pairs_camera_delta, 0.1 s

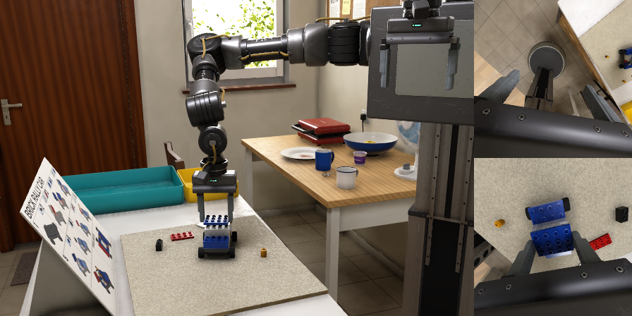R -54 154 1205, 3 97 25, -100 1 6, 63. L 350 -148 897, 3 97 25, -82 -12 56, 110. Base. Camera 560, -3 -97 -25

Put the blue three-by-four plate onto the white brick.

R: position x=+1 y=+4 z=+0 rotation rx=+0.0 ry=-0.5 rz=-0.2 grip=-10 | L: position x=+0 y=+0 z=+0 | base forward=+0 left=+0 turn_left=+0.0
